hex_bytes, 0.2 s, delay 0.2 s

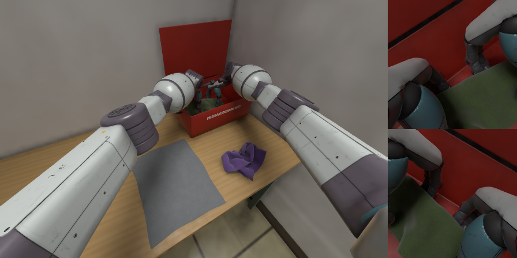R 127 579 831, -4 98 -19, -59 14 80, 57, tips 21 19 153, 30 96 155, 6 97 155. L 26 578 788, 17 98 -7, 24 -11 -97, 57, tips 21 -19 153, 30 -97 154, 6 -97 155. Base. Head -12 45. Camera 1423, 0 71 71, 100 0 0

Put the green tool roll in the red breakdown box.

8157DC7847A680C8057E180080080080080F8007FF81680081F82B78B85380280B7EE800800800800800800800800800800800800800800
